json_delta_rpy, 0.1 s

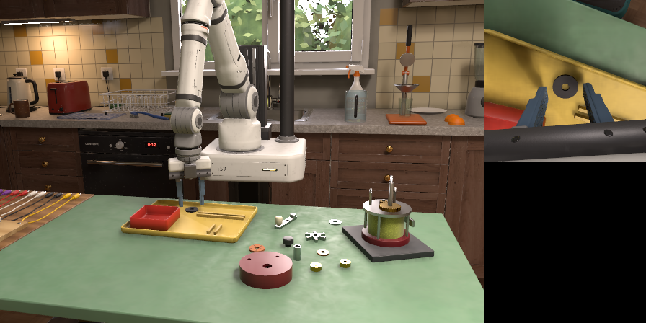R 417 -76 32, -1 0 -100, -34 94 1, 46. Base. Camera 1568 271 438, -96 -17 -24, -17 99 -2

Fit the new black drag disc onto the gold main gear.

{"arm": {"position": {"x": 0.2, "y": 0.0, "z": -4.5}}}
